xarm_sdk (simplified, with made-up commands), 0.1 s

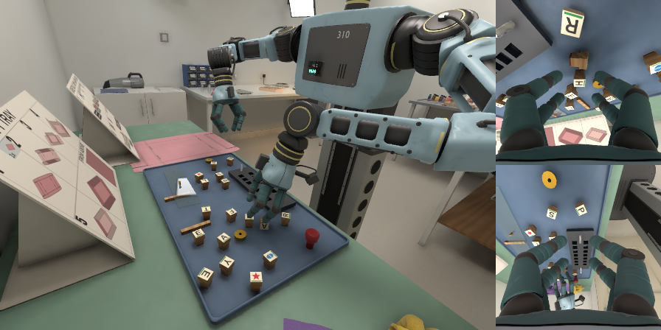R 334 -180 152, 0 34 -94, -100 0 0, 30, tips 19 -23 131, 19 23 131, -19 23 131, -19 -23 131. L 418 133 61, 30 -17 -94, 50 87 0, 42, tips 18 29 131, 19 -29 131, -19 -29 131, -19 28 131. Base. Camera 671 471 374, -49 -75 -44, -85 52 6
right.set_servo_cartesian([333.5, -179.8, 152.0, 179.8, 20.0, -90.1])
right.set_gripper_position(225)
right.move_thumb(18.6, -22.9, 131.3)
right.move_index(18.6, 22.8, 130.9)
right.move_middle(-18.6, 23.4, 131.4)
right.move_ring(-18.6, -22.8, 130.9)
left.set_servo_cartesian([417.7, 132.7, 61.0, 179.8, 20.0, 150.1])
left.set_gripper_position(317)
left.move_thumb(18.5, 29.1, 130.6)
left.move_index(18.6, -28.7, 130.5)
left.move_middle(-18.6, -28.8, 130.6)
left.move_ring(-18.6, 28.5, 130.8)
base.move(0.0, 0.0, 0.0)

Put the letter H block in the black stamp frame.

right.set_servo_cartesian([333.6, -179.8, 152.0, 179.8, 20.0, -90.1])
right.set_gripper_position(227)
right.move_thumb(18.6, -23.1, 131.3)
right.move_index(18.6, 23.5, 131.4)
right.move_middle(-18.6, 23.3, 131.4)
right.move_ring(-18.6, -22.6, 130.9)
left.set_servo_cartesian([418.0, 133.1, 58.6, 179.8, 20.0, 150.1])
left.set_gripper_position(320)
left.move_thumb(18.5, 29.9, 130.5)
left.move_index(18.6, -29.5, 130.4)
left.move_middle(-18.6, -29.0, 130.5)
base.move(-0.1, -0.1, 0.0)
